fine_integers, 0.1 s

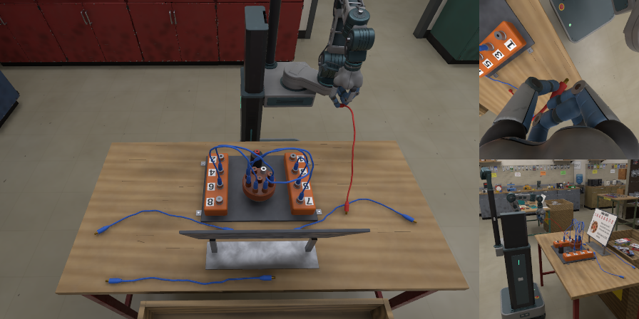R 179 -325 267, 3 -6 -100, 97 22 2, 10, tips 0 -13 158, -15 0 130, 0 16 158, 23 0 97. Base. Camera -253 -1186 990, 1 62 -78, 100 -2 0
17935,-32491,26677,19196,24086,-336,996,0,-1270,15826,-1477,0,12964,0,1627,15765,2270,0,9703,0,0,0

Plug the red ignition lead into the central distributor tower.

16457,-32718,31313,17534,24023,-3495,0,0,76,15134,-1723,0,12715,0,-179,14793,2346,0,9936,11,-1,-2
